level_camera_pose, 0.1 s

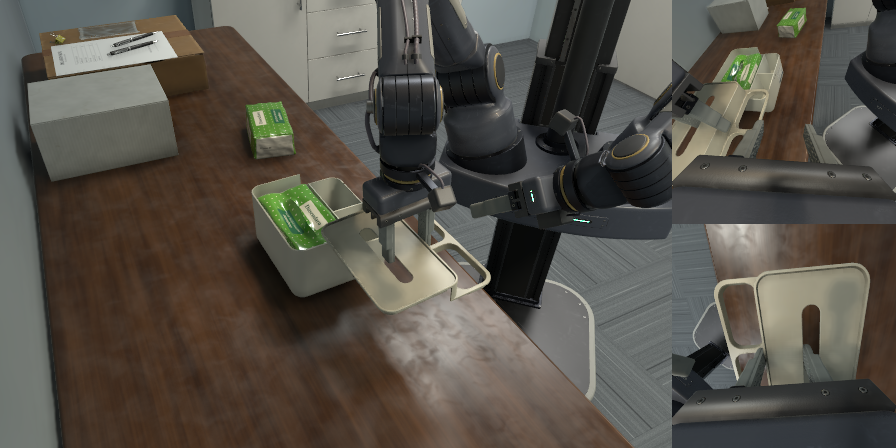R 106 523 609, 8 100 3, -88 9 -46, 50. L 239 500 670, -57 64 52, 79 26 56, 55. Camera 685, 1 62 78, 100 -1 0
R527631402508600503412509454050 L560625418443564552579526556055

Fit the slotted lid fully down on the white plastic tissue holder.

R519628412505600502412505453043 L557628419434554552571522567055
